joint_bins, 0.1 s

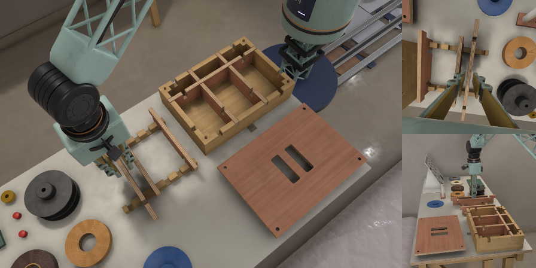R joints -12 61 60 0 59 -78, 1022 211 905, -1 0 -100, 100 0 -1, 25. Torso joints 147. Camera 997 595 1659, -24 -39 -89, -81 59 -4

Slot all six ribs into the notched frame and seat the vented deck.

128 129 129 128 127 128 36 128
